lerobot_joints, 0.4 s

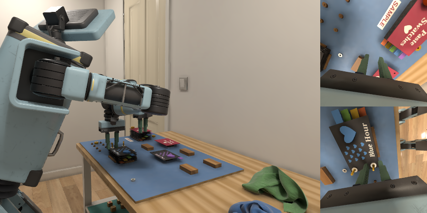R joints 102 7 -96 111 76 -87 17, 329 42 56, 0 0 -100, -100 2 0, 28. L joints 111 29 -97 88 87 -82 -10, 543 146 88, 0 1 -100, 93 36 0, 28. Torso joints 427. Base. Camera -22 -947 358, 52 85 -11, 85 -53 1
{"right_j1.pos": 102.3, "right_j2.pos": 6.6, "right_j3.pos": -96.5, "right_j4.pos": 111.3, "right_j5.pos": 75.7, "right_j6.pos": -87.2, "right_j7.pos": 16.9, "right_grip.pos": 25, "left_j1.pos": 111.4, "left_j2.pos": 29.5, "left_j3.pos": -96.5, "left_j4.pos": 88.3, "left_j5.pos": 87.4, "left_j6.pos": -82.3, "left_j7.pos": -9.8, "left_grip.pos": 25, "t1.pos": 426.7, "forward.pos": 0.0, "left.pos": 0.0, "turn_left.pos": 0.0}

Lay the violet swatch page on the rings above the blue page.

{"right_j1.pos": 103.6, "right_j2.pos": 8.8, "right_j3.pos": -94.6, "right_j4.pos": 114.4, "right_j5.pos": 77.7, "right_j6.pos": -89.2, "right_j7.pos": 20.0, "right_grip.pos": 25, "left_j1.pos": 110.9, "left_j2.pos": 26.1, "left_j3.pos": -96.1, "left_j4.pos": 87.2, "left_j5.pos": 87.0, "left_j6.pos": -82.6, "left_j7.pos": -9.8, "left_grip.pos": 59, "t1.pos": 426.7, "forward.pos": 0.0, "left.pos": 0.0, "turn_left.pos": 0.0}
